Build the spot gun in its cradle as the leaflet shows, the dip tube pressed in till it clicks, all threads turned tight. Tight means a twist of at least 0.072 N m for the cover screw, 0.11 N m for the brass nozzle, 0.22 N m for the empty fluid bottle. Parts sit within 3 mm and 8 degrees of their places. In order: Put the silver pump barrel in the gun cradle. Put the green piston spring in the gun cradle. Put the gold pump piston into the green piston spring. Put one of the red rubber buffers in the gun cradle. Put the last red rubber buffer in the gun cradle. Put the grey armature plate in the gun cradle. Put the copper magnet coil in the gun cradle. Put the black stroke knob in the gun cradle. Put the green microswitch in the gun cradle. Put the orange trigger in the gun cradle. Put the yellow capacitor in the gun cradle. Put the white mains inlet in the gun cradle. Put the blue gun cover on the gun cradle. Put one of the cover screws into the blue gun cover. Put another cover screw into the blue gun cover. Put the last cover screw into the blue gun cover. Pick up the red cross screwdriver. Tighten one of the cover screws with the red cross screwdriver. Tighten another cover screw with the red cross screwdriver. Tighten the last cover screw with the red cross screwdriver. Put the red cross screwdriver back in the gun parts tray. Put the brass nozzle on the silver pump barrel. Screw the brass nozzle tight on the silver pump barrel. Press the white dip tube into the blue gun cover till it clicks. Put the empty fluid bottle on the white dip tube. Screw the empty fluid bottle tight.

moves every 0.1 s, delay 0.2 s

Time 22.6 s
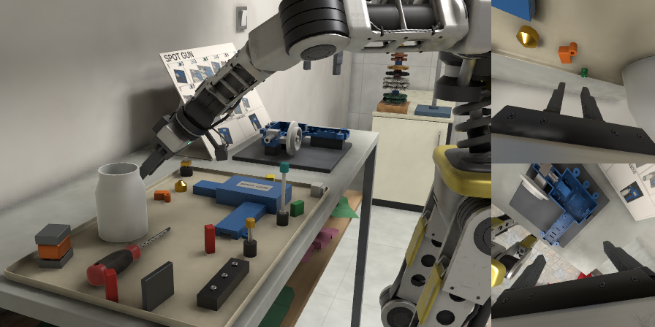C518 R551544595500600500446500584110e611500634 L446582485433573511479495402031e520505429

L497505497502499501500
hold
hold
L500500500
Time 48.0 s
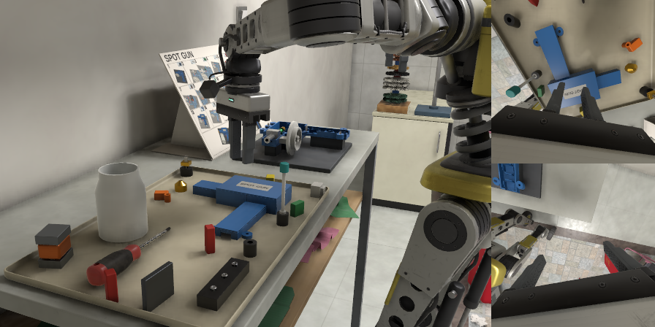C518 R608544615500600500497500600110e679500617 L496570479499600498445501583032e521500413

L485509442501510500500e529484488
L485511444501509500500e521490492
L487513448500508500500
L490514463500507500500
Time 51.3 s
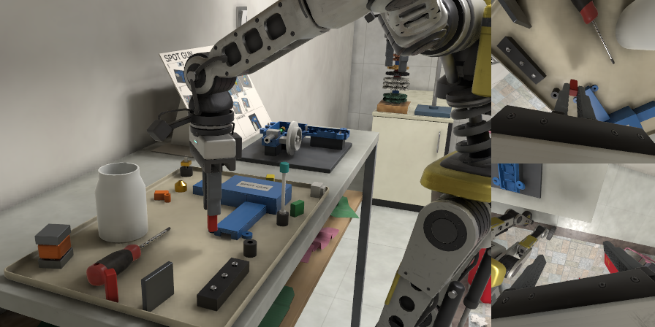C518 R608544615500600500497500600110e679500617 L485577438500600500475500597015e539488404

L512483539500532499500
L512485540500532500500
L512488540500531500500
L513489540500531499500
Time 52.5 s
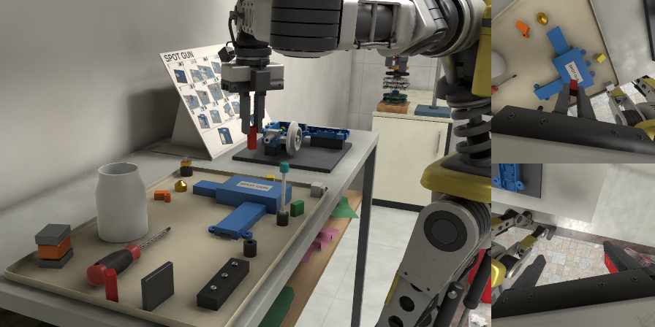C518 R608544615500600500497500600110e679500617 L502559490500600499594500535015e516504418

L512495540500531499500e474518542
L512495539501532499500
L513497539501532500500
L513497540500531500500e484509548
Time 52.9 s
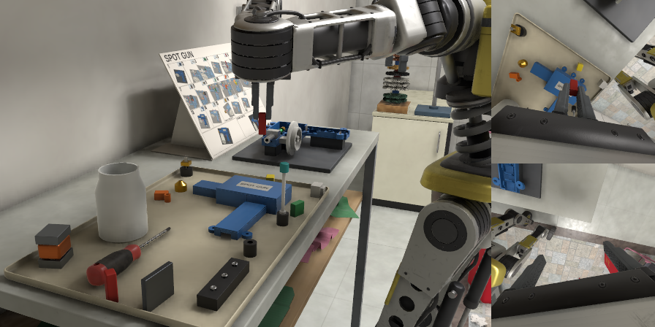C518 R608544616500600500497500600110e679500617 L508556508500600499599499487015e503514435

L513498540500531500500e487500547
L512498540500532500500e489490542
L512499539501532500500e493491542
L513500540501531500500e496492542
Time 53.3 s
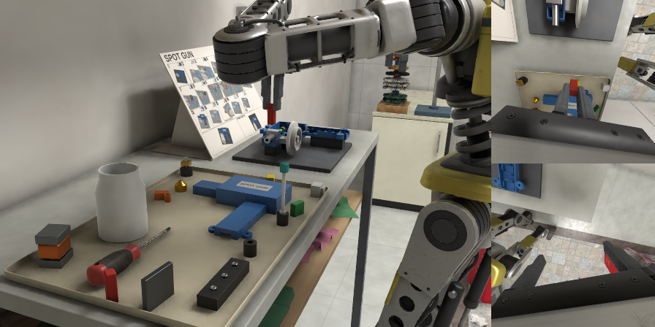C518 R608544616500600500497500600110e679500617 L514555525500600499581499442015e496518456

L513501540500531500500e498493541
L512502539500532500500e502496542
L512504539501532499500
L512505539501532499500
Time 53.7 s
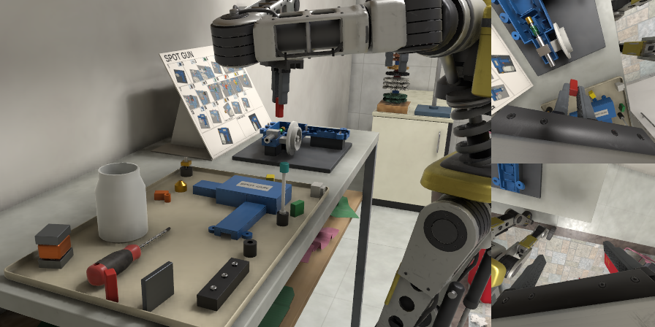C518 R608544615500600500497500600110e679500617 L520555543500600499544499410015e494514475

L513509539500532500500
L513512540501532500500
L512518539501531500500
L511524534501528500500
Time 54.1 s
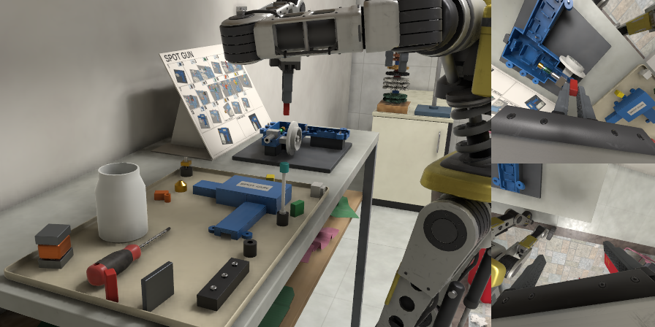C518 R608544615500600500497500600110e679500617 L525558561500600499496499400015e498515493

L507524523501519500500
L503520511500509500500
L501514504500504500500
L501508502
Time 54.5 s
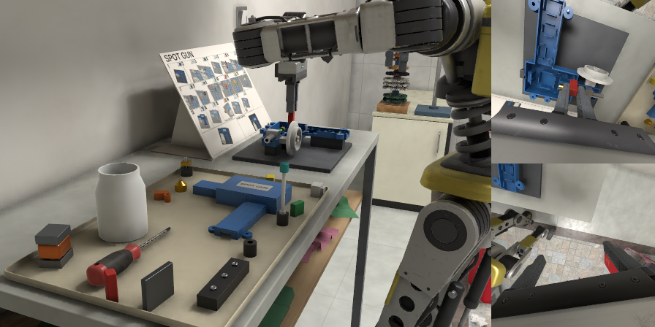C518 R608544616500600500497500600110e679500617 L530568573500600499462499407015e503518506

L500504501
hold
hold
L500500500500501500500
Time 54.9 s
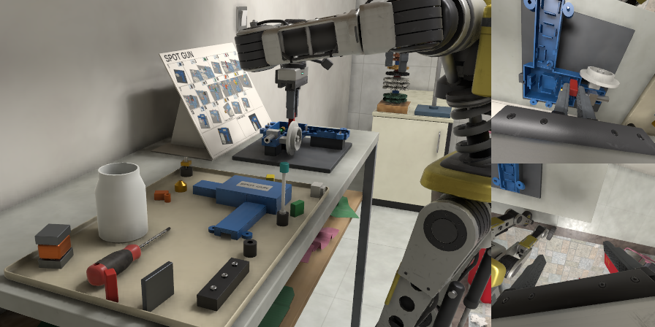C518 R608544616500600500497500600110e679500617 L530571574500600499460499408015e504520507

hold
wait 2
L499501500501500500500
L498502501
L498504501
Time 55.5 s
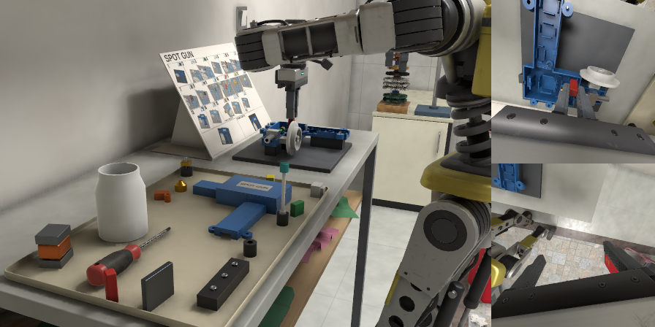C518 R608544615500600500497500600110e679500617 L530571574500600499459499409015e505520507

L499507500
L500510500
L500511500
L500512500
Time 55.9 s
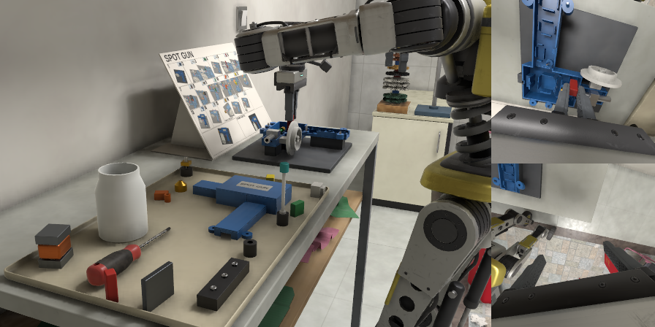C518 R608544616500600500497500600110e679500617 L529573574500600500459500409015e504521506

L500512500
L500510500
L500507500
L500504500
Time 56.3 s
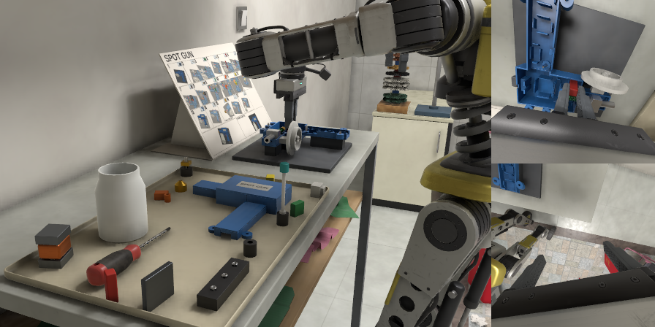C518 R608544615500600500497500600110e679500617 L529578574500600500459500409015e505524506

L500503500500500500510
L500502500500500500508
hold
hold
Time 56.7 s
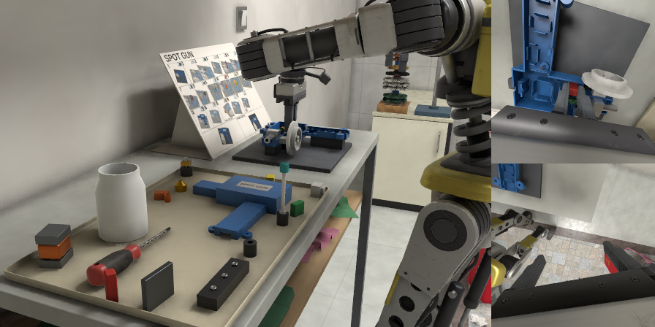C518 R608544615500600500497500600110e679500617 L529580574500600500459500409025e505525506

hold
hold
L500488500
L500476500e496485500
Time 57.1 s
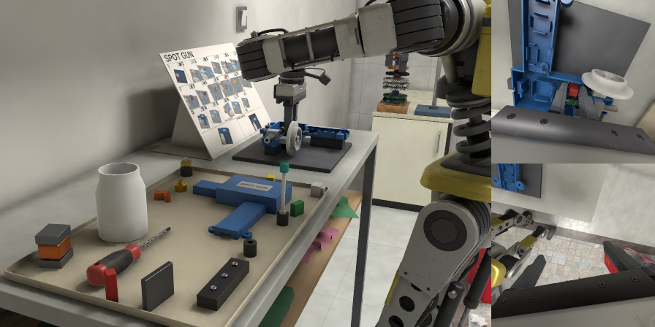C518 R608544615500600500497500600110e679500617 L529581574500600500459500409023e505525506

L500470500
L500471499500499500500
L497478493500495500500
L493487484500489499509
